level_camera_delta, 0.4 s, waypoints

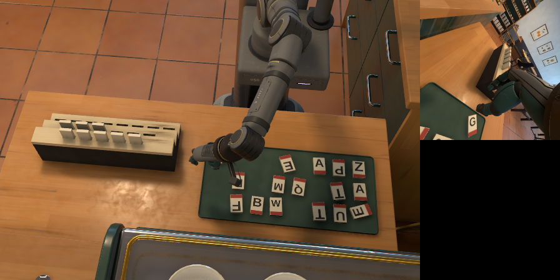R -20 1186 624, 3 99 15, -97 -1 26, 25, tips 12 13 105, 12 65 106, 6 36 62. Base. Camera 1334, -1 86 51, 100 1 0

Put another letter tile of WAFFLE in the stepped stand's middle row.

R585603456504471499501t500499500i500501500m500500500 B500500500
